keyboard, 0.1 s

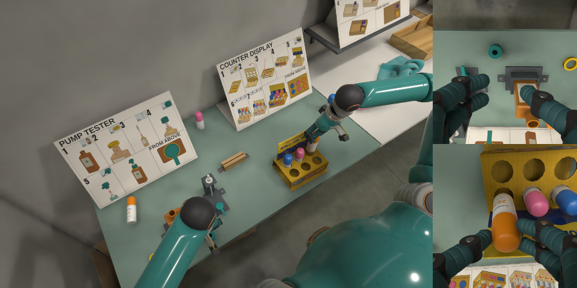R 295 782 561, -11 98 19, -88 0 -47, 24, tips 0 -21 145, 12 20 146, -12 21 146. L -99 757 232, -10 98 17, -88 0 -47, 32, tips 0 25 146, 12 -24 146, -12 -25 147. Base. Camera 945, -6 82 57, 100 7 0

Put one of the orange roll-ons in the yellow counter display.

R> f6 j1 x14
